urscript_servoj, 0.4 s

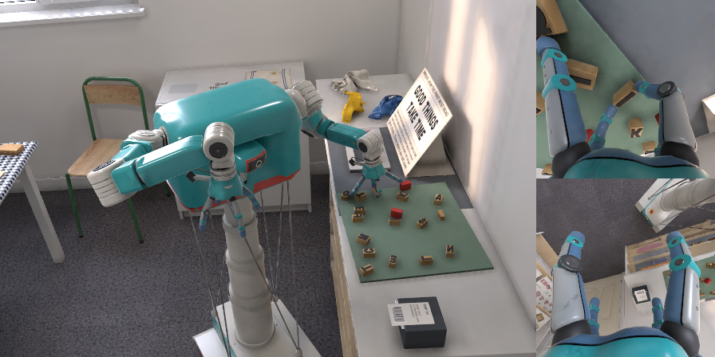R joints 99 53 -60 91 -72 110 154, 446 -184 439, -1 0 -100, 0 100 0, 126, tips 0 -73 123, 72 0 123, 0 72 123, -72 0 123. L joints -40 26 26 134 -147 98 151, 121 505 32, 4 14 -99, -95 31 0, 38, tips 0 25 123, 94 0 111, 0 -26 123, -94 0 110. Torso joints 546. Base. Camera 1445 -520 1288, -74 33 -58, 46 89 -8
servoj([1.7274, 0.9200, -1.0399, 1.5796, -1.2492, 1.9187, 2.6911]) # right
rq_move(0) # right
set_thumb([0.000, -0.073, 0.123]) # right
set_index([0.072, 0.000, 0.123]) # right
set_middle([0.000, 0.072, 0.123]) # right
set_ring([-0.072, 0.000, 0.123]) # right
servoj([-0.6940, 0.4524, 0.4568, 2.3436, -2.5696, 1.7106, 2.6440]) # left
rq_move(177) # left
set_thumb([0.000, 0.025, 0.123]) # left
set_index([0.094, 0.000, 0.111]) # left
set_middle([0.000, -0.026, 0.123]) # left
set_ring([-0.094, 0.000, 0.110]) # left
set_torso([0.546])
set_base([0.000, 0.000, 0.0000])

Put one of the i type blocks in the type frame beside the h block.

servoj([-0.6919, 0.4573, 0.4669, 2.3567, -2.5589, 1.7265, 2.6493]) # left
rq_move(214) # left
set_thumb([0.000, 0.022, 0.123]) # left
set_index([0.095, 0.000, 0.110]) # left
set_middle([0.000, -0.021, 0.123]) # left
set_ring([-0.095, 0.000, 0.110]) # left
set_base([0.000, 0.000, 0.0004])
